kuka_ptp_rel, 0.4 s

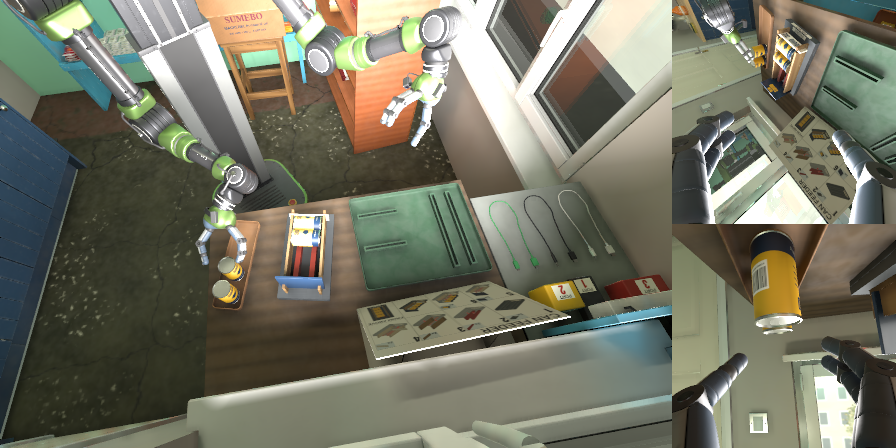R joints -20 2 88 -71 -96 -15, 585 -255 933, 76 -50 -43, 55 83 1, 81, tips 0 -49 145, 12 48 146, -12 49 147. L joints 23 38 84 22 -106 -110, 674 311 1140, 19 -80 -56, 34 59 -73, 109, tips 0 64 146, 12 -62 147, -12 -62 147. Torso joints 697. Base. Camera 1033 -147 1734, -37 24 -90, 60 80 -4

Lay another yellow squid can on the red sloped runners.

R: PTP_REL {A1 0.10, A2 0.18, A3 -0.99, A4 0.08, A5 0.35, A6 0.75}
L: GRIP(109.2)
